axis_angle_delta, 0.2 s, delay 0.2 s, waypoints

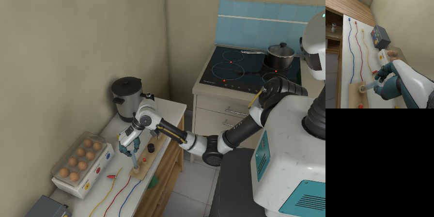R 518 -160 168, 0 0 -100, 77 64 0, 12, tips 15 34 124, 24 60 125, 6 60 125, -9 40 60, -21 40 54. Base. Camera 218 337 945, 20 -70 -69, -97 -22 -6

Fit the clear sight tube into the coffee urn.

position: 0.0 -0.1 3.2; rotation: -0.78 -0.61 -0.14 0.3; gripper: 0.0; thumb: 0.1 1.3 -0.4; index: -0.1 -0.6 -0.2; middle: 0.0 -0.7 -0.2; ring: 0.0 0.1 -0.3; little: 0.0 0.1 -0.2
base: 0.0 0.0 0.0
